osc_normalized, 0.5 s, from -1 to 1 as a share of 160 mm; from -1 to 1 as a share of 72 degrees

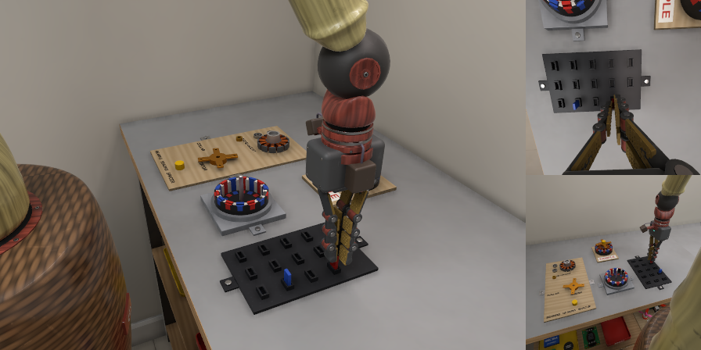R 518 -2 46, 1 0 -100, 97 26 0, 4. Camera 335 -479 471, 13 85 -51, 99 -16 -1

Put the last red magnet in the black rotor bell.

[-0.249, 0.554, 0.252, 0.006, 0.007, -0.267, 1.00]
